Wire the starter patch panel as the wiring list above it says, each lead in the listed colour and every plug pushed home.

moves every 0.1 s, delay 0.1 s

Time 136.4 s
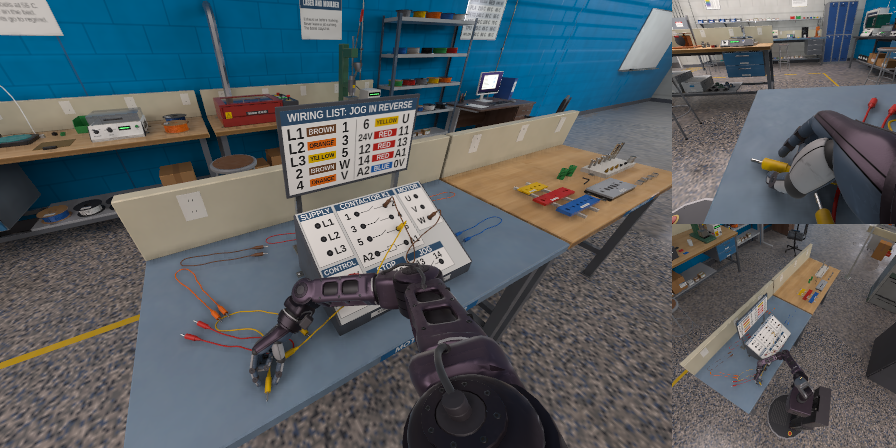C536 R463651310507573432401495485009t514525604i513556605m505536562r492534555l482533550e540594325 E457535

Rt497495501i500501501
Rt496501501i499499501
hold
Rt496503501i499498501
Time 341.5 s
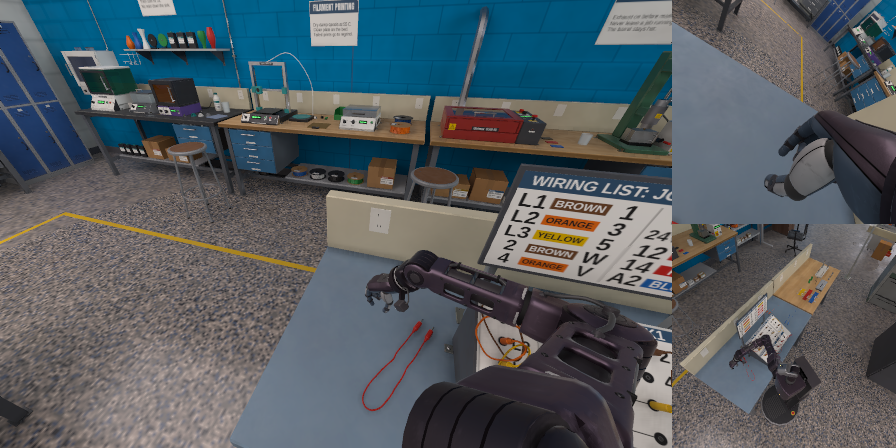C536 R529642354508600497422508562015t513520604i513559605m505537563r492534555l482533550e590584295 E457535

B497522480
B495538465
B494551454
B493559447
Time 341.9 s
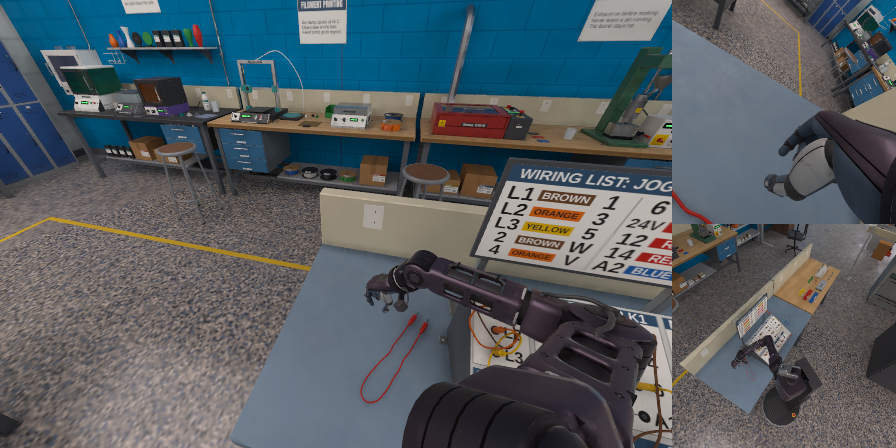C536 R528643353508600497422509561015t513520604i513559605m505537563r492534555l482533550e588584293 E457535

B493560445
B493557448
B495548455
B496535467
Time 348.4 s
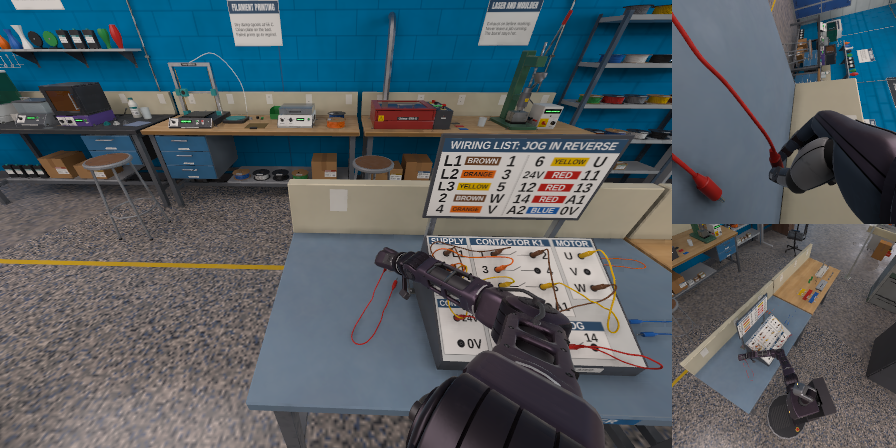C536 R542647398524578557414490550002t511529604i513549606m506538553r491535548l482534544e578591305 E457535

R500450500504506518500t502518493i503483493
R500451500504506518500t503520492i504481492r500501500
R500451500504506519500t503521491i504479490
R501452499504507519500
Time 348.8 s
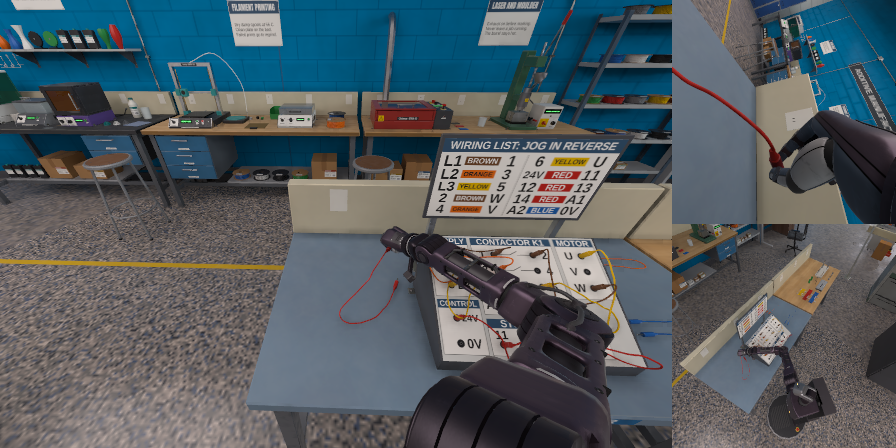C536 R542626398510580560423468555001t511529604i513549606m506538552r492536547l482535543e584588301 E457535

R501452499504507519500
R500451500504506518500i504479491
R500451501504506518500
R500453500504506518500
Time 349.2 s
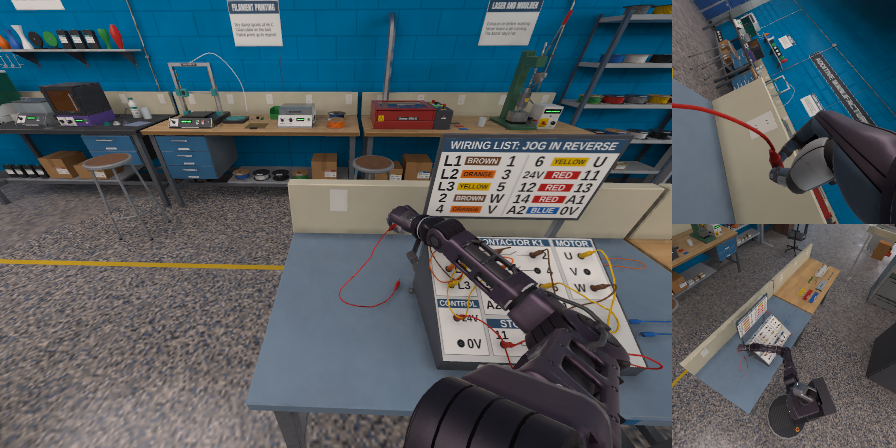C536 R542606398494577563440447559001t511530604i513549605m506538552r491536547l482535543e586590297 E457535

R500453500504506518500
R499452500505506518500
R499452500504507518500
R500452500504507518500t503518493i503482492
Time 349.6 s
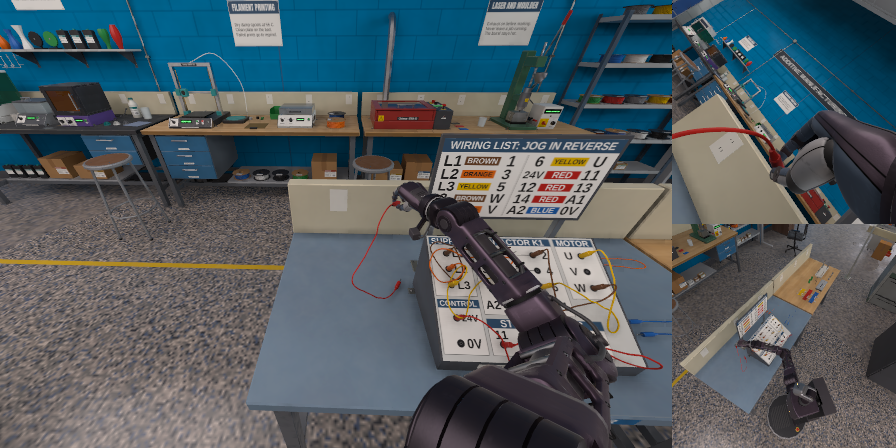C536 R542587399481571568461431560001t511530604i513549606m506538552r491536547l482535543e583594297 E457535

R500453500504506518500t503512496i502488495
R499453501505506519500t503509497i500490496
R499453501505506518500t505509497
R499452500504507518500
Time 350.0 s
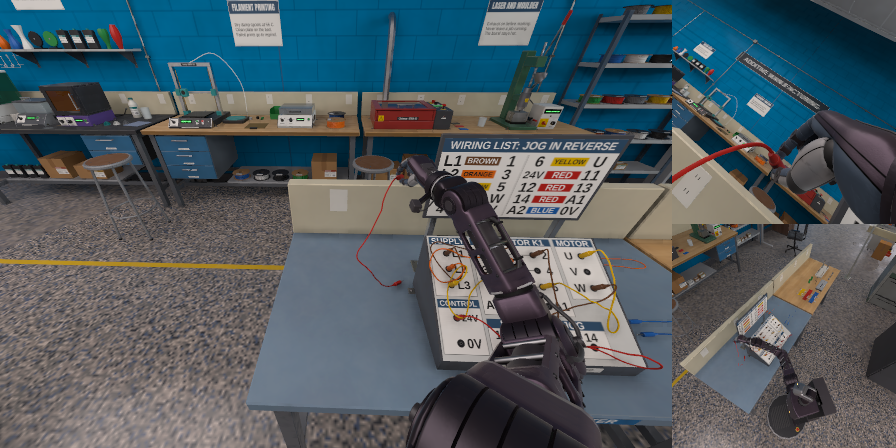C536 R542567399470560574486421559001t510530604i514549606m506538552r491536547l482535543e578596301 E457535

R499452500504507518500i501490497
R499453500504506518500
R499453500504506518500
R499453500504506518500
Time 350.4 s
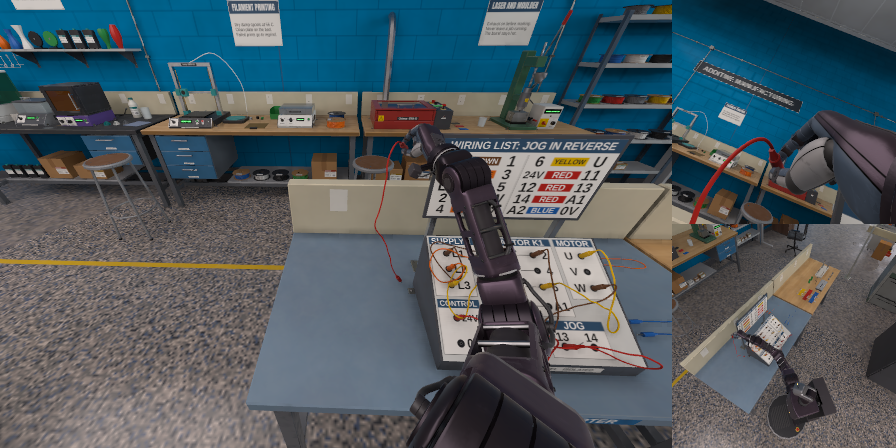C536 R542547400463548580512417555002t512529604i513549606m506538552r491536547l482535543e572595309 E457535

R499452501504506519500
R499453501504506519500
R498453500504507518500
R498453500505507518500e490472518
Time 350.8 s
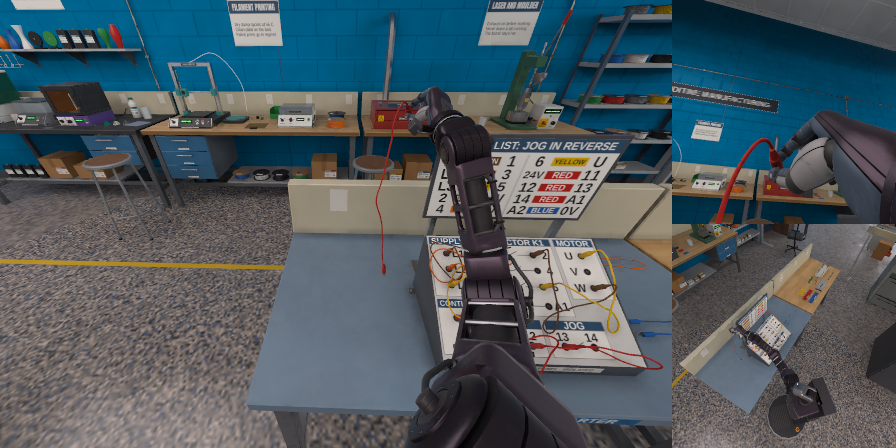C536 R542528401459533585538422549002t512529604i513549606m506538552r491536547l482535543e566588317 E457535

R499452501505506518500e491470516
R499452501505506519500
R499453502504506519500t502512497i502489496
R498452502504506519500t502511497
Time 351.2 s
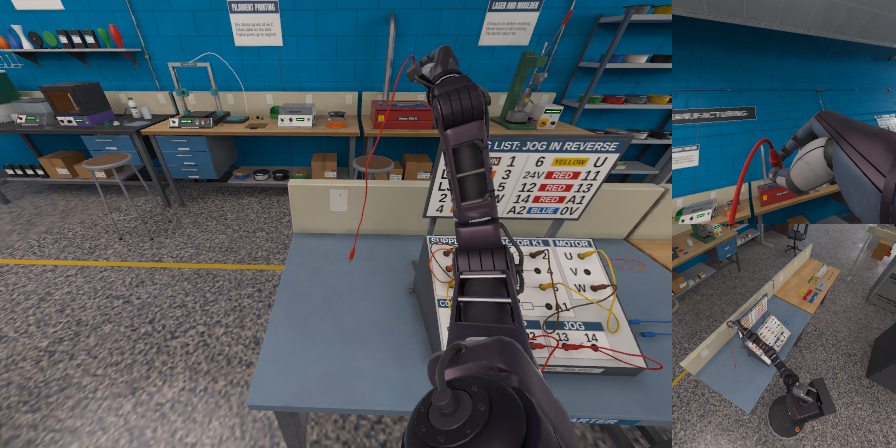C536 R542509402461518590561432540002t512529604i513549606m506538552r491536547l482535543e561576324 E457535

R498452501504506518500
R497452500504506517500t502514495i502487495
R498454499504505514500t502516494i502485494
R498464498503504510500t503518493i503483493
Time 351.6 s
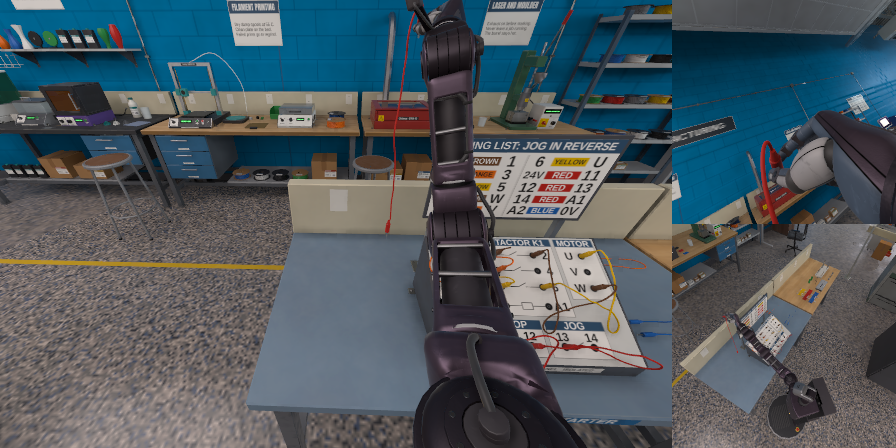C536 R542489403466505594580449532002t511529604i513549605m506538552r491536547l482535543e548563332 E457535

R500481497502502505500t503520492i503481492
Rt504522491i504479491
Rt505521492
Rt509520492
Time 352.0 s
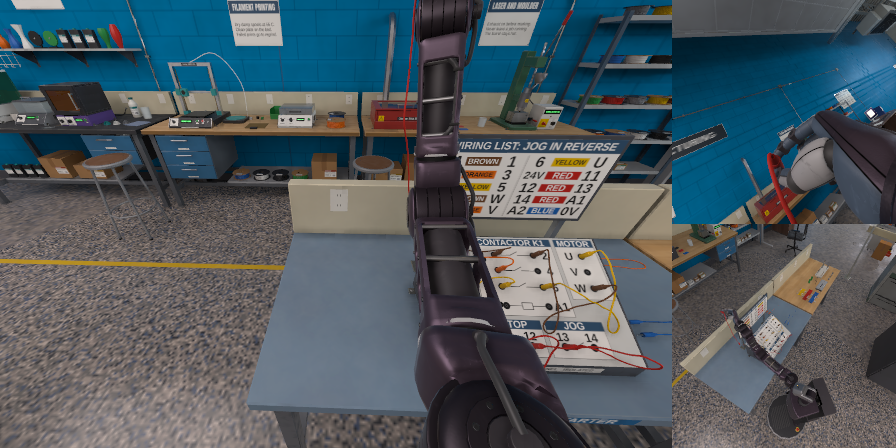C536 R542480403469499595585455528000t508531603i518548606m506538552r491536547l482535543e541556334 E457535

hold
hold
R498498497
hold
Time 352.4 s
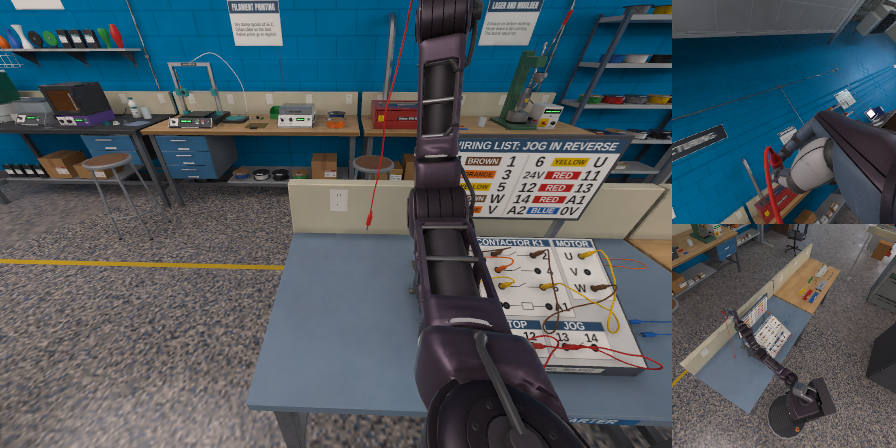C536 R542480403469499595585455527001t510529604i513548606m506538552r491536547l482535543e541556333 E457535

hold
hold
hold
hold
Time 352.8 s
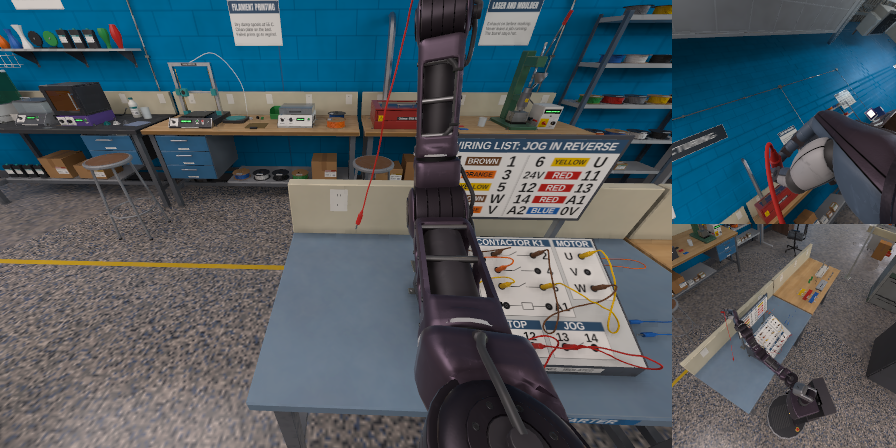C536 R541480403469499595585455527001t512529604i513548606m506538552r491536547l482535543e540556333 E457535

hold
hold
hold
B500497496
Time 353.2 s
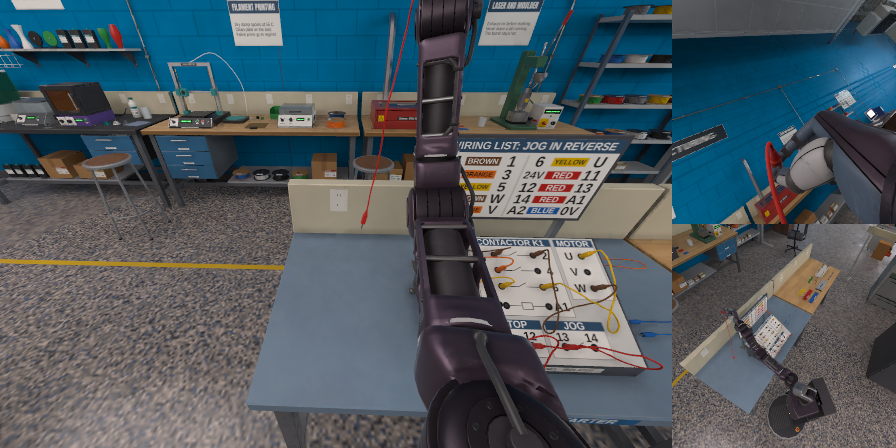C536 R541480403469499595585455528001t512529604i513548606m506538552r491536547l482535543e540556333 E457535

B499492486
B498485474
Rt504520492i504482492 B498478462
Rt503514495i502488495 B497471451
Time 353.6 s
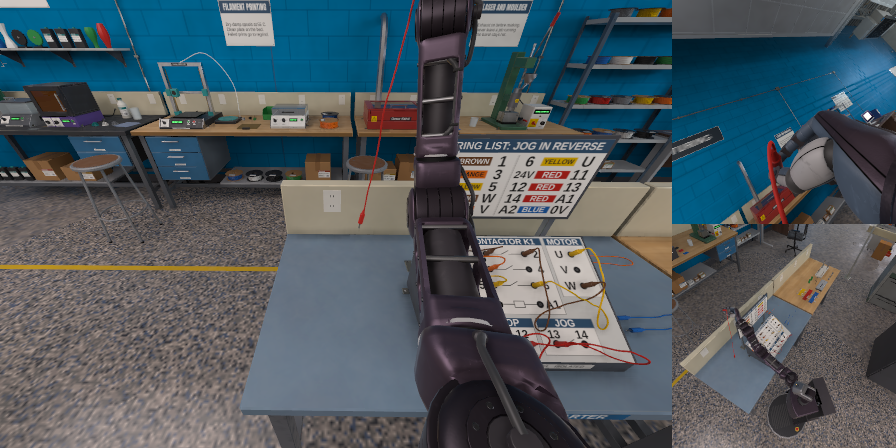C536 R542480403469499595585455527001t512529604i513548606m506538552r491536547l482535543e542556334 E457535

Rt503511497i502491497 B496465441
B494461433
B494457427
B493455422
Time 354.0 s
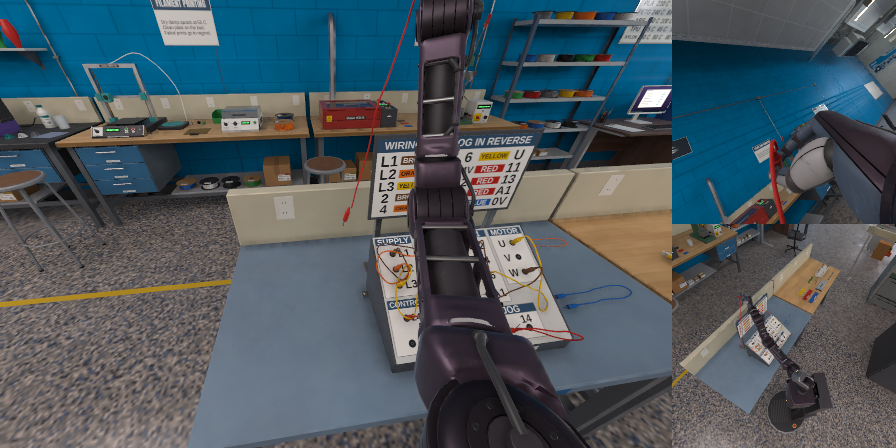C536 R542480403469499595585455528002t512529605i514549606m506538552r491536547l482535543e541556333 E457535

B493452417
B492452416
B493452416
B493454420
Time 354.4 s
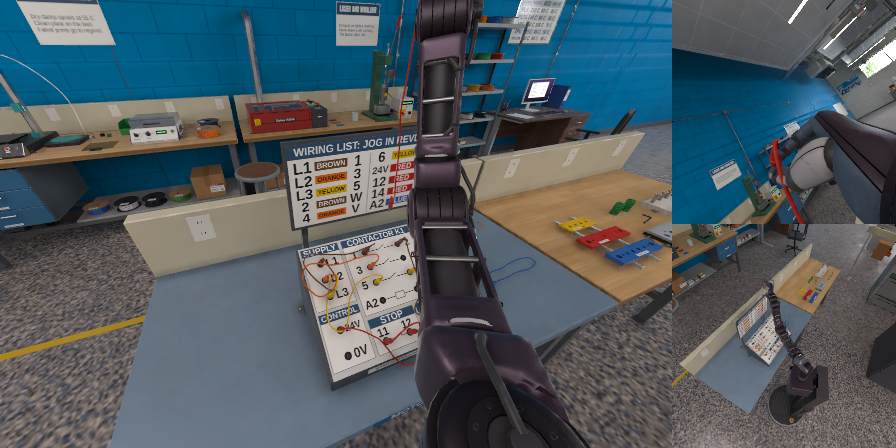C536 R542480403469499595585455528002t512529605i514550606m506538552r491536547l482535543e541555333 E457535

B493456424
B494459430
B495463437
B496469446
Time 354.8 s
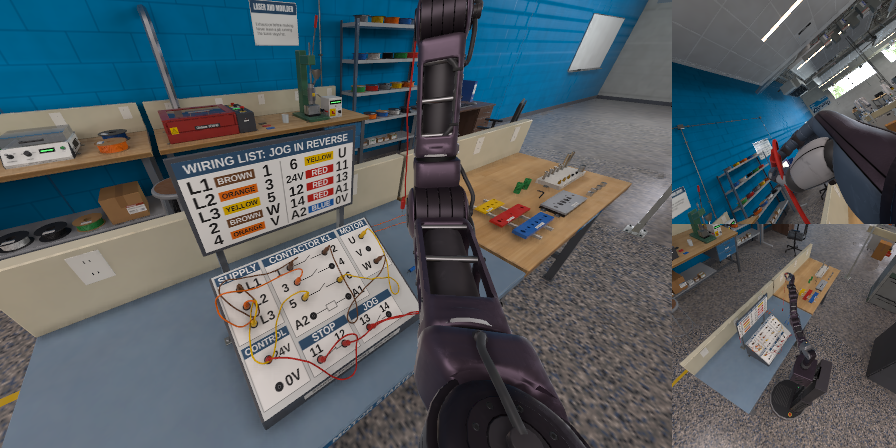C536 R541480403469499595585455528002t512529605i514550606m506538552r491536547l482535543e540555333 E457535

B497475456
B498481467
B499487479
hold
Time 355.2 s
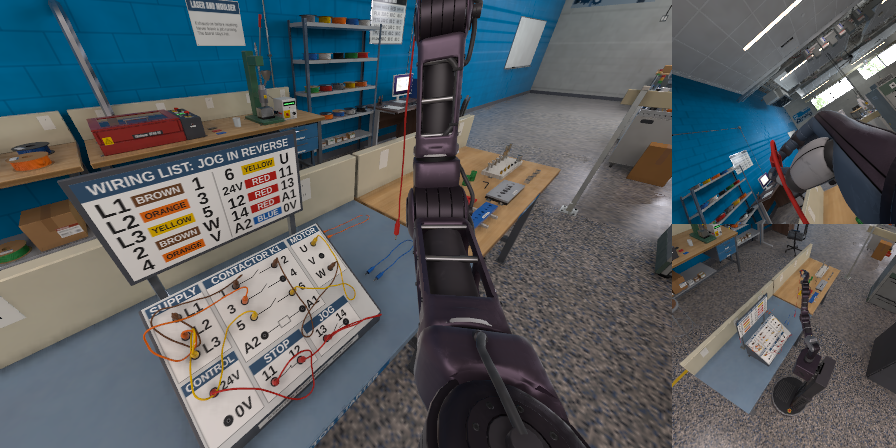C536 R541480402469499595585455528002t512529605i514550606m506538552r491536547l482535543e539555333 E457535

hold
hold
hold
hold
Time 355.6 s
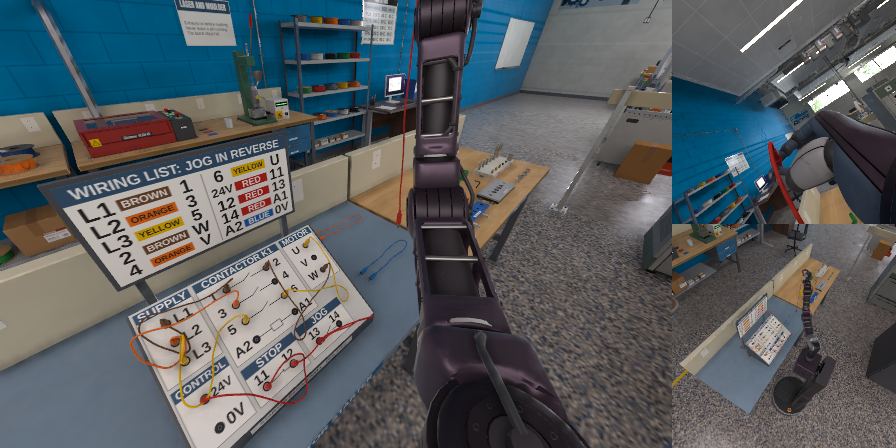C536 R541479402469499595585455528002t512529605i514550606m506538552r491536547l482535543e540555333 E457535

Rt501511496
hold
hold
hold
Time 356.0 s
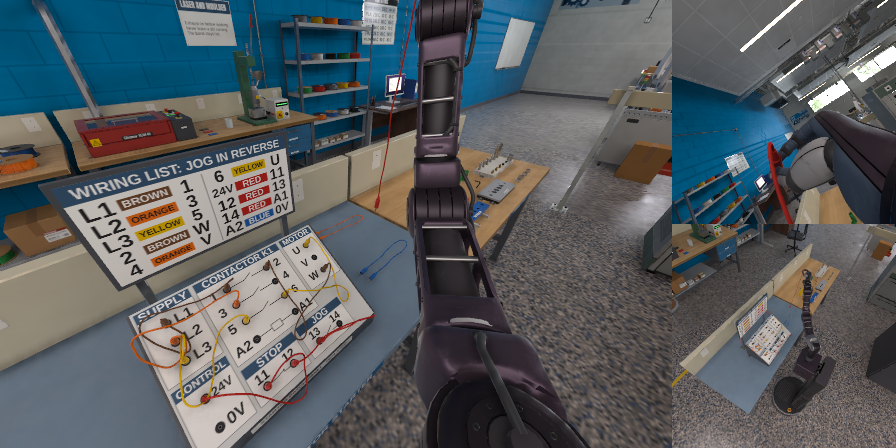C536 R541480403469499595585455528002t511529604i514550606m506538552r491536547l482535543e540556333 E457535

R499499498
hold
hold
hold
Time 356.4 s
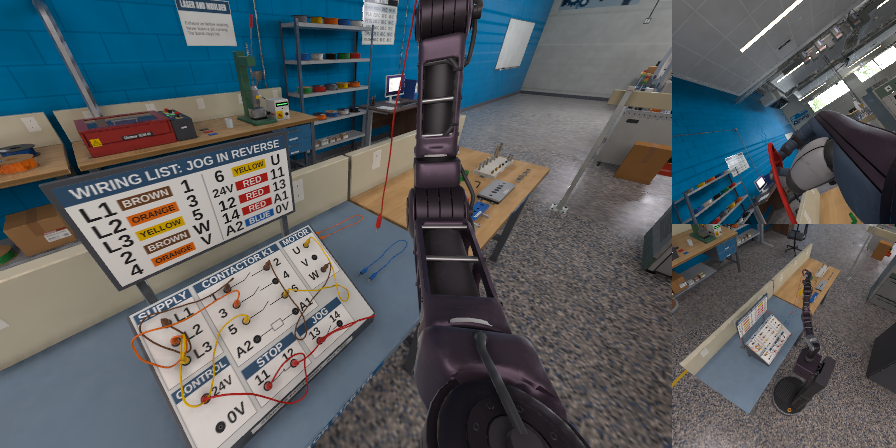C536 R541480403469499595585455528002t511529604i514550606m506538552r491536547l482535543e540556333 E457535

hold
hold
hold
Rt504510497
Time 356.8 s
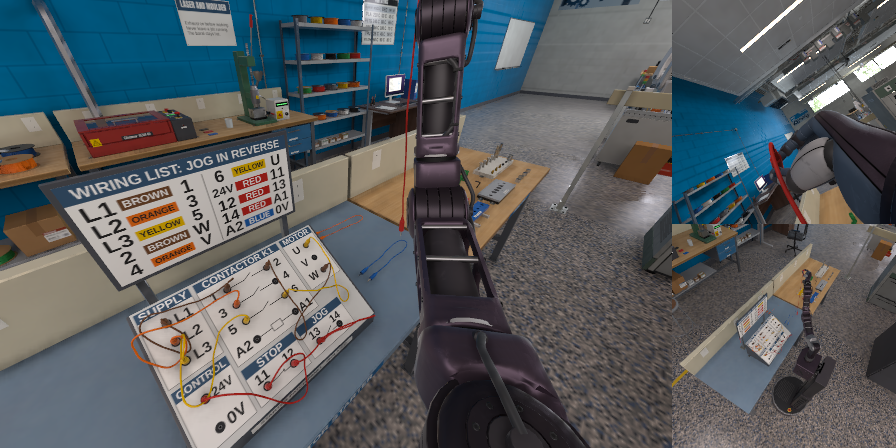C536 R541480403469499595585455528002t511529604i514550606m506538552r491536547l482535543e540556333 E457535

hold
hold
hold
R508515504
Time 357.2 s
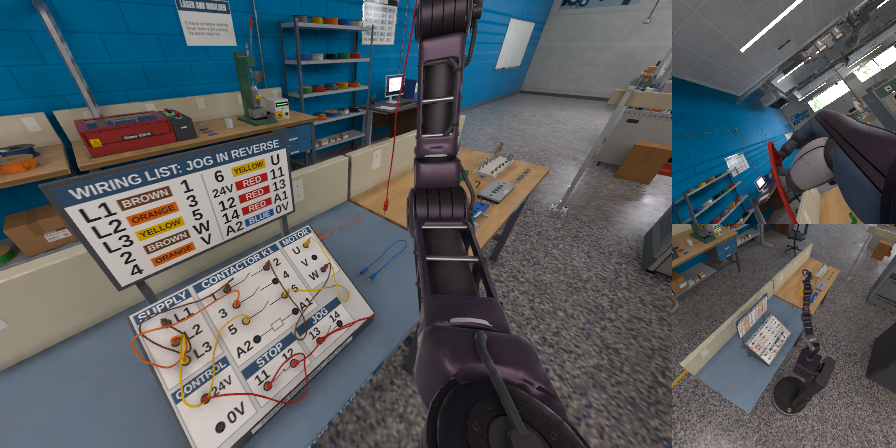C536 R541480403469499595585455528002t512529604i514550606m506538552r491536547l482535543e540556333 E457535

R517531510
R525543515
R526547515t501512496i501489496
R525549513t502514495i502487495
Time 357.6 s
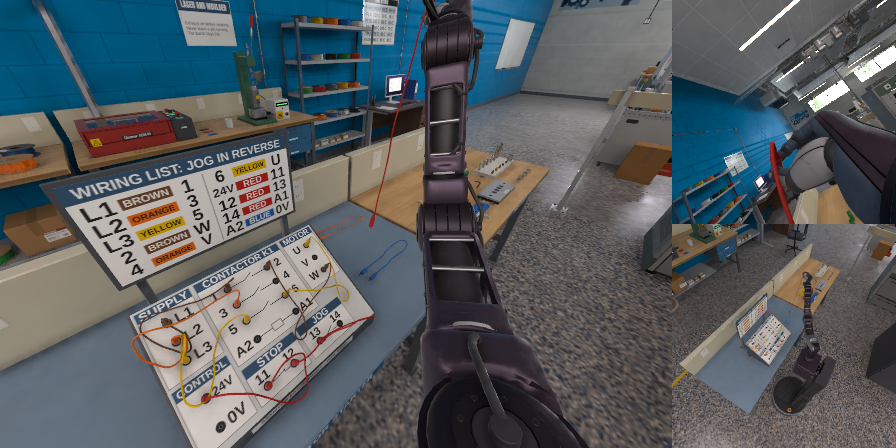C536 R547490407469499595585455528002t513529604i514550606m506538552r491536547l482535543e547564332 E457535

R523549512499499499500t502516494i502484494
R521546511497494496500t503518493i502483493e529526482
R520543510495489492500t504520492i503481492
R519541508494486490500t504521491i504479491
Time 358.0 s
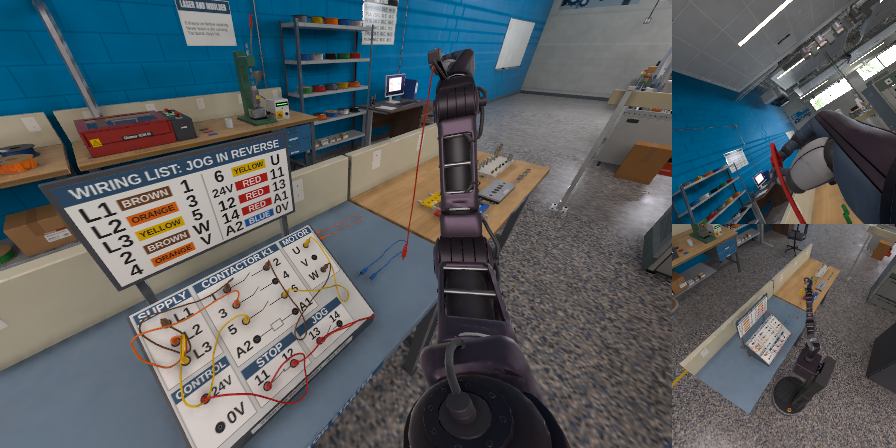C536 R557510413466501594583454531001t511530604i513549606m506538552r491536547l482535543e557577326 E457535

R517539506493484490500
R513539504493484489500
R511539503493483489500
R510540501493484489500
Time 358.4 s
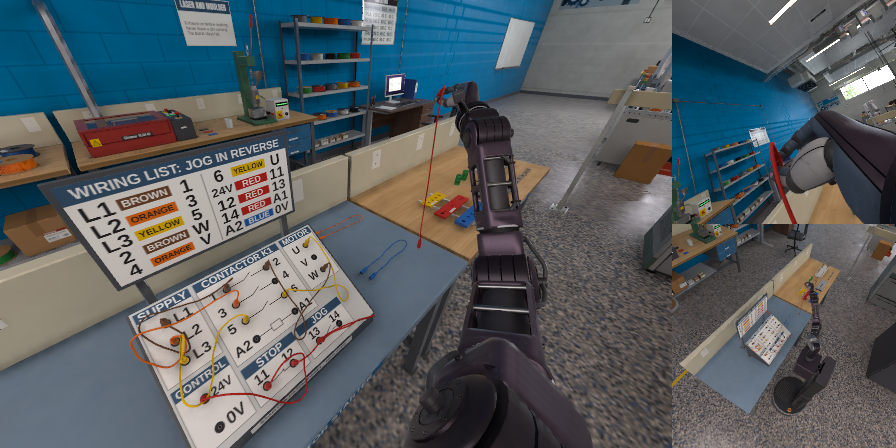C536 R563527416448515584567446551001t512530604i513549606m506538552r491536547l482535543e571580318 E457535

R508539499493484490500
R504541496493483489500
R500540493494483489500
R496539488494483489500
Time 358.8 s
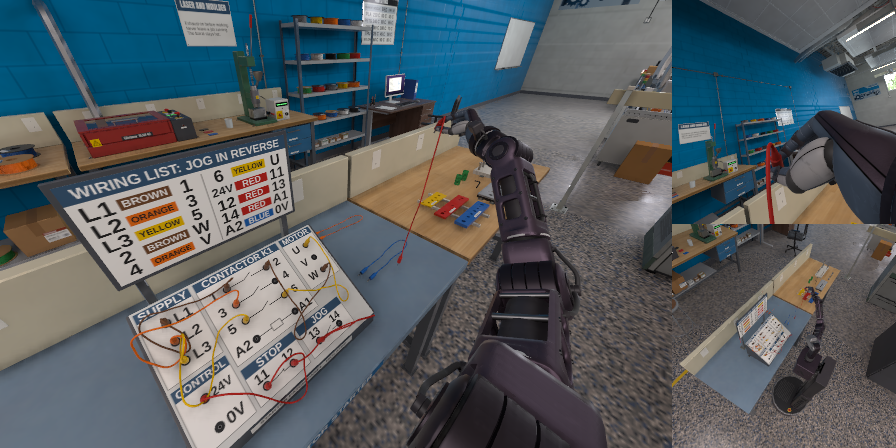C536 R567544416434531568545444569001t512530604i513549606m506538552r491536547l482535543e577579313 E457535

R492537484494483489500
R487533480494483489500t503518493i503481492
R483530477494483489500t504520492i504479491
R480528475493483489500
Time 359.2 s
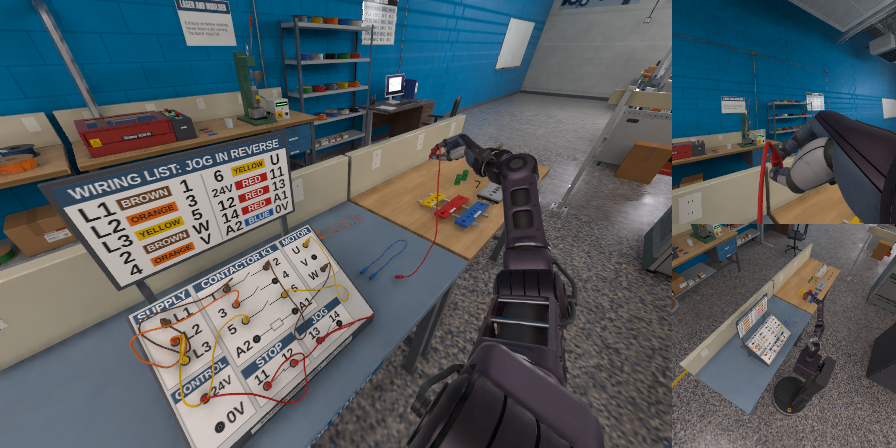C536 R564560409426546548519445581001t512530604i515549606m506538552r491536547l482535543e576582312 E457535

R479526474493483488500i501479490
R478525473493484488500
R477524473494484489500e505504493
R476526472494484490500e508503490
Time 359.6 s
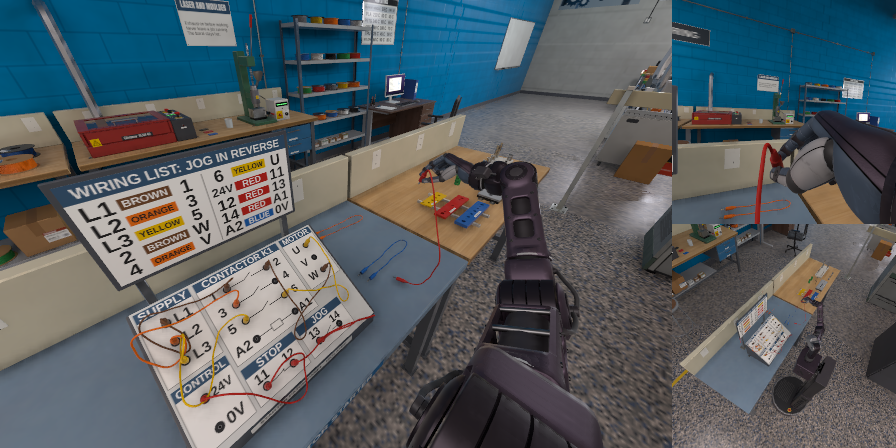C536 R557571399426562526491452587001t511530604i515549606m506538552r491536547l482535543e577586309 E457535

R476528470494484492500e512501486
R475531467496488497500e510514479
R473534464498492502500e504530473
R472536463499494506500e498539470
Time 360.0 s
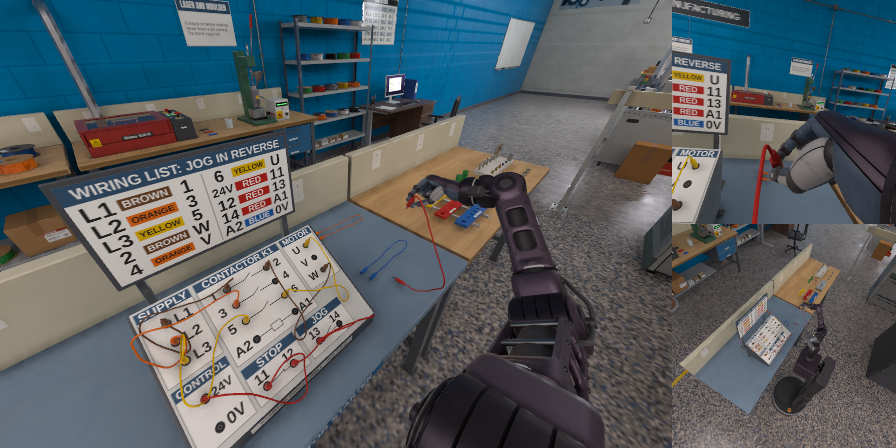C536 R548584386429571507468460586001t511530604i515549606m506538552r491536547l482535543e581589303 E457535

R471536462498495507500
R471535463498495506500t506521492
R471536463499495506500
R471537463499494506500
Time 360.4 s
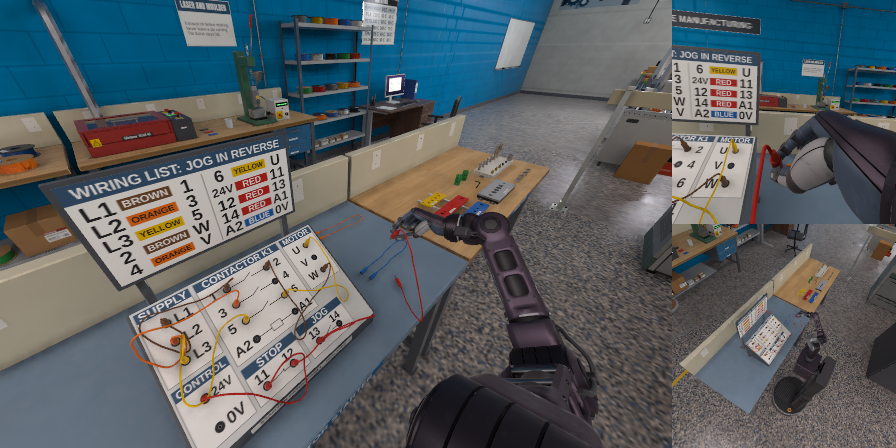C536 R537598371424565500465459584001t511530604i515549606m506538552r491536547l482535543e580604290 E457535

R472536464499494506500
R472537465499494506500
R472538466499495506500
R471540469499495506500t505515494i500485494
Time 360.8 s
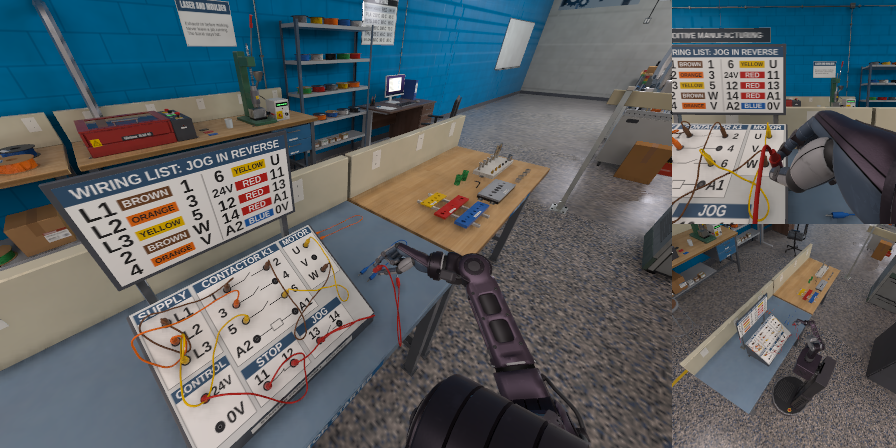C536 R525613356419558494462457582001t511530604i515549606m506538552r491536547l482535543e574617277 E457535

R470542472499495506500t505510497i499490497
R471544479499494506500i501491497
R474544486499495505500t503512496i502489496
R478539494499496503500t501512496
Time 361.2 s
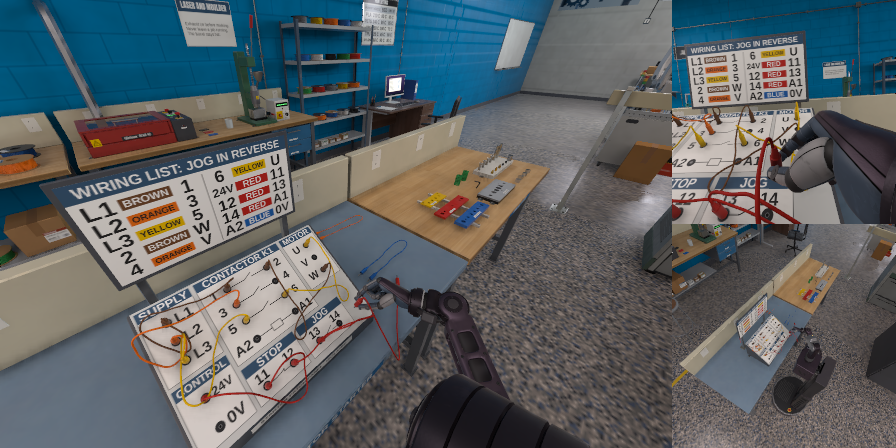C536 R514630344415551487461454580002t515529605i513550606m506538552r491536547l482535543e564626267 E457535

R483531500499498502500t499513496i502485495
R491517502t500515495i503483494
R497507501t500513496i503485495
Rt500511496i502488495
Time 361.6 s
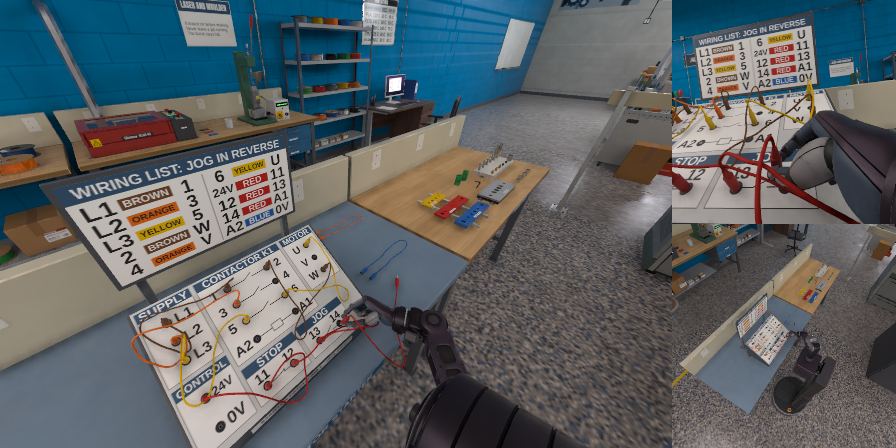C536 R507642343413547483460454579002t514529605i513549606m506538552r491536547l482535543e557630267 E457535

Ri500489496
R499499500t501511497i501489496
hold
hold
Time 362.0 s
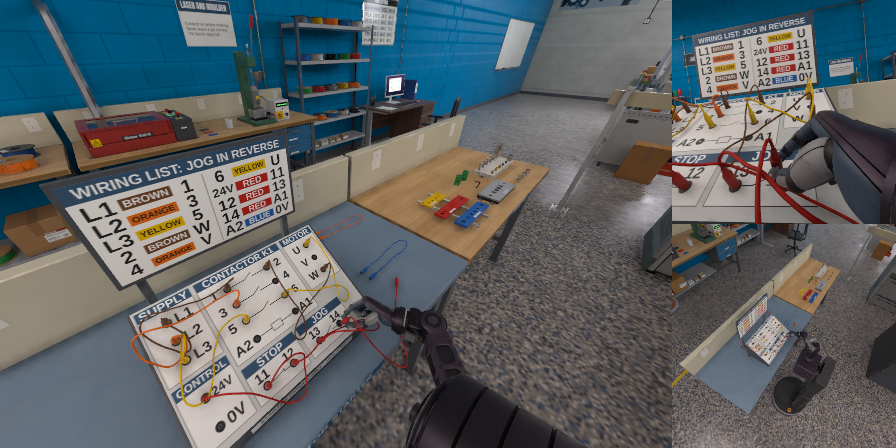C536 R507643343413547483460454579002t512529605i513549606m506538552r491536547l482535543e557630268 E457535

R500500501
R500500502
hold
hold
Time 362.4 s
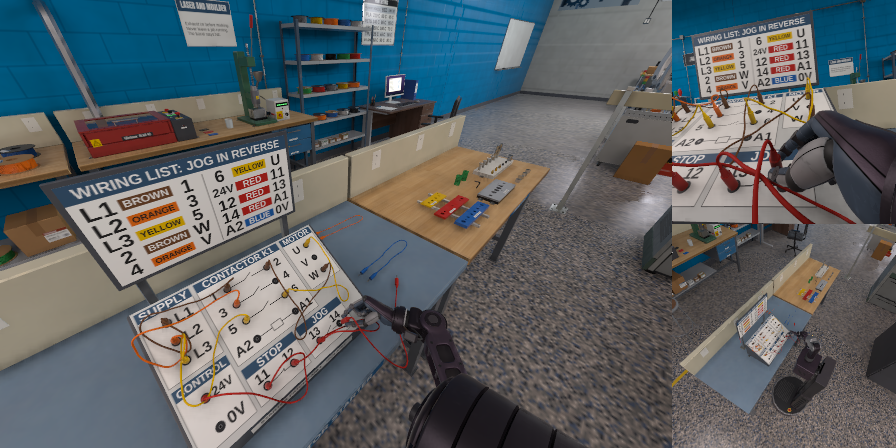C536 R508643344413547483460454579002t512529605i514549606m506538552r491536547l482535543e557630268 E457535

hold
R499500499501501497500
R499500499502502495500
R498501499
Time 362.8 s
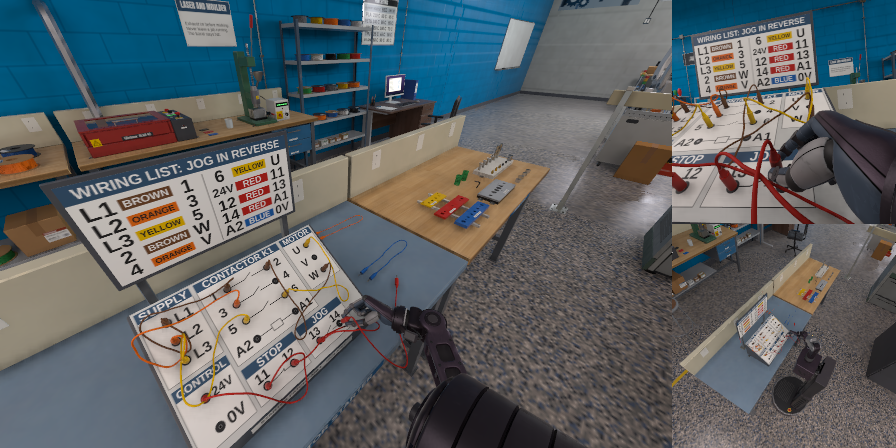C536 R508643344414548484459454579002t512529605i514549606m506538552r491536547l482535543e557630268 E457535

R498502500
R497504501
R497505502
R496505502
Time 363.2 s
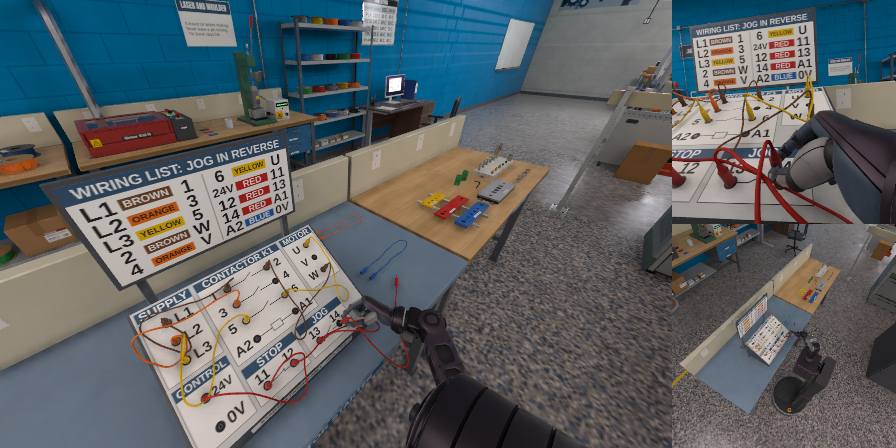C536 R507644344415551486459454579002t512529605i514549606m506538552r491536547l482535543e557630267 E457535

R497505502
hold
R499501500500501499500
hold
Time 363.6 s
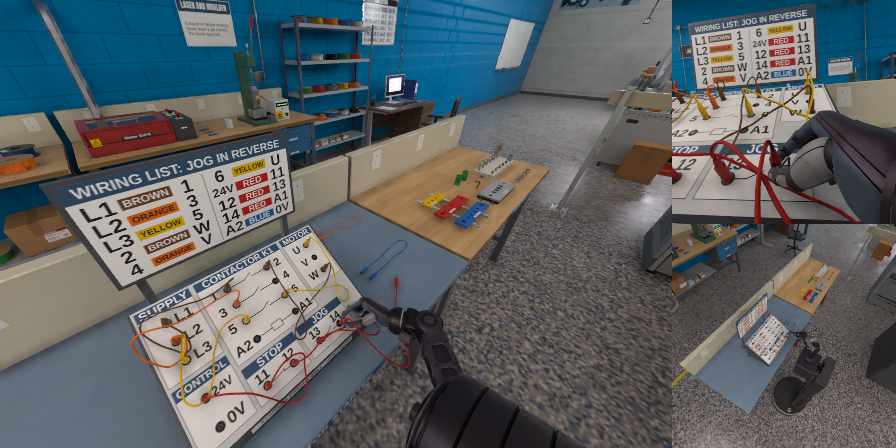C536 R506646345415551486459454579002t512529605i514549606m506538552r491536547l482535543e556630268 E457535

hold
hold
hold
R498502500
R498503500
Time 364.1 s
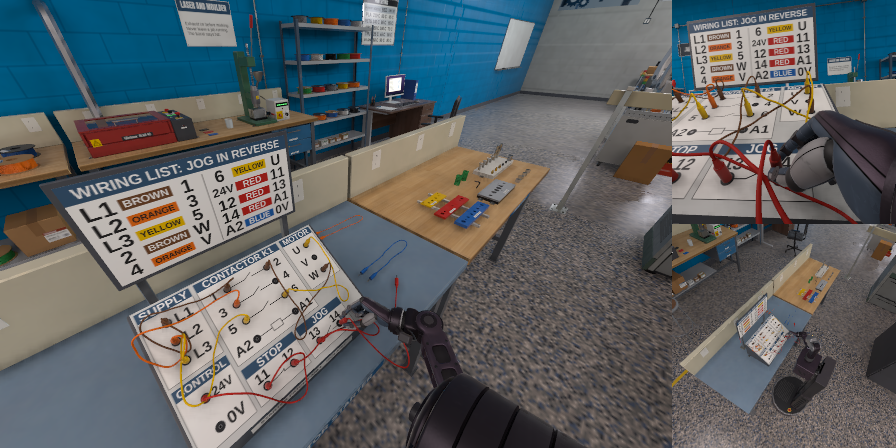C536 R506646345416552486459454579002t512529605i514549606m506538552r491536547l482535543e556630268 E457535

R497504500
R497504501t501512496i501487496
R496505502t501514495i501485495
R497504502t502517494i502483493
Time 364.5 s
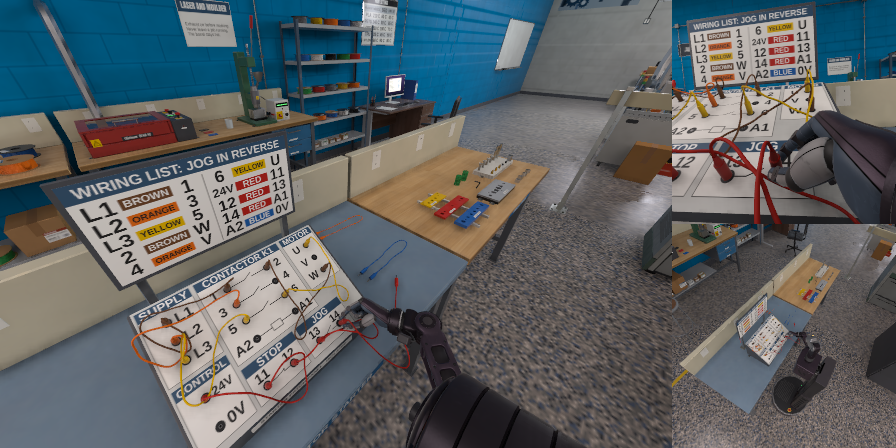C536 R506647345415552486459454579002t512529605i514549606m506538552r491536547l482535543e555630269 E457535

R498503501t502519493i503481492
Rt502521492i504479491
Rt503523491i503478490
hold
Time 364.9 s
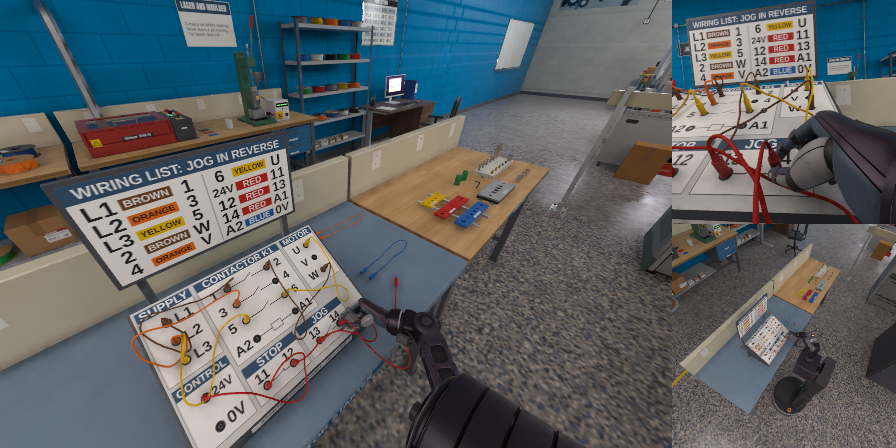C536 R506648346415552486459454579001t512529605i518548606m506538552r491536547l482535543e554630269 E457535

R498501500500500500500
hold
hold
hold
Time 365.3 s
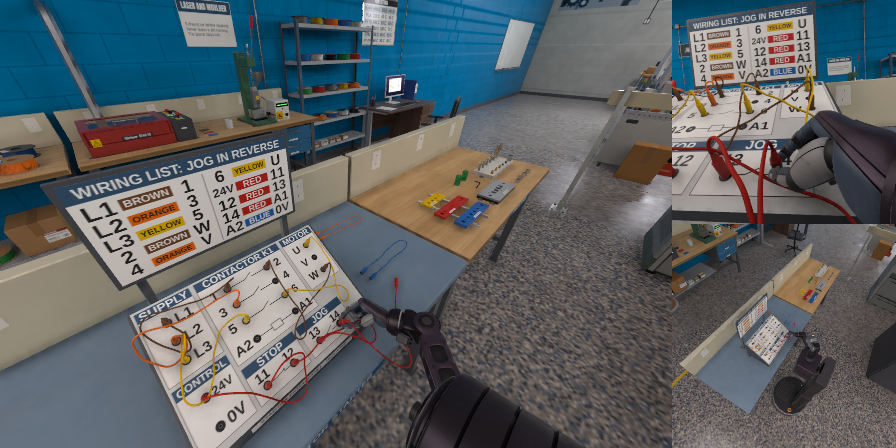C536 R506648346415551486459454579001t512529605i513548606m506538552r491536547l482535543e555630269 E457535

R498500500t503520492i504480491m500500501
R499499499t502511496i502489496m500500503r500500501l501498502
R499499499t501496499i500505499m500499507r500498506l500499504
R500497498501500499500t501491500i499510500r500498507l500499504
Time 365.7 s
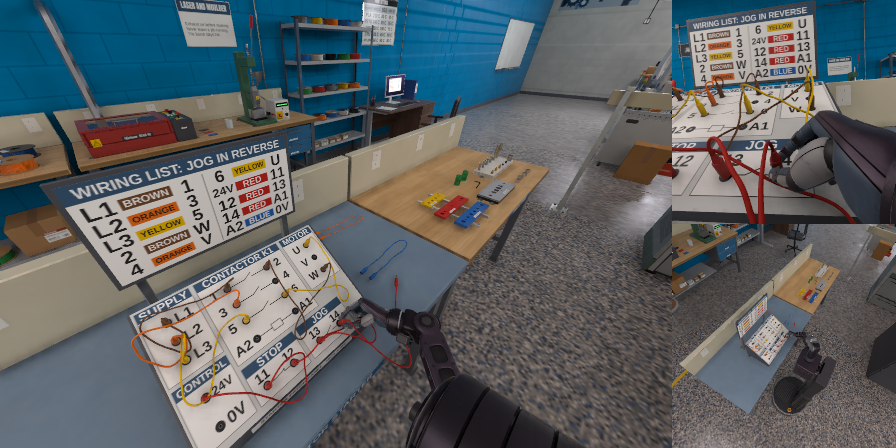C536 R506647345415551486459454579002t511529605i513549606m506538553r491536547l482534543e555630269 E457535

R501492496505501495500t501490500i499511499l500499503
R503486494509502490500t501493500m499500502r500500503l500500501
R503485492512503487500t500498500i500502500m499500502l500500501
R503487492512503487500r500500501l501500501
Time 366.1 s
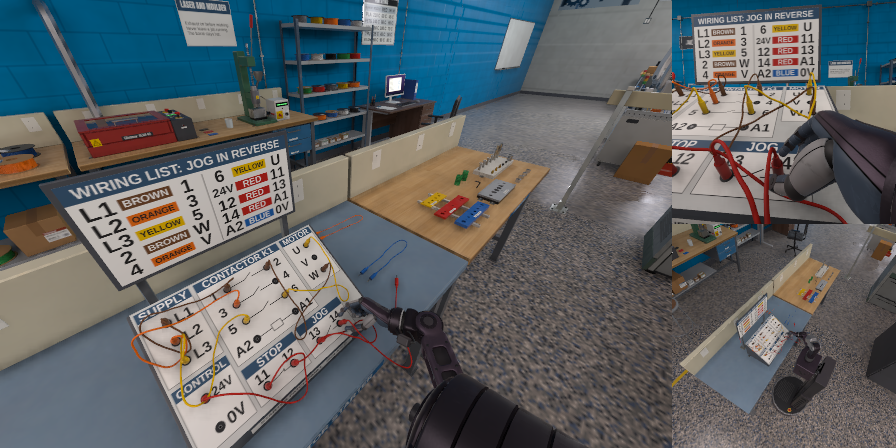C536 R507645344419558491457452577016t512520604i512559605m506537560r492534554l482533547e557630266 E457535

R502492492512504487500m500500502
R502497493512504487500l500500501
R501501493512503487500i500499500l500500502
R501503493512503487500
